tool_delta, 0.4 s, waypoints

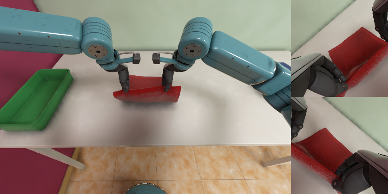R 82 333 324, -9 96 -26, -1 26 97, 4, tips 16 40 122, 21 58 124, 5 60 124. L -80 334 324, 8 96 -26, 1 -26 -97, 1, tips 16 -40 123, 21 -56 125, 4 -57 124. Base. Head 0 50. Camera 1293, 0 77 64, 100 0 0

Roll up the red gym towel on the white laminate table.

R496484536517499502496t501508497i500494498m500497499 L497516535484500499499t501487495i500508497m500502499 B500500500
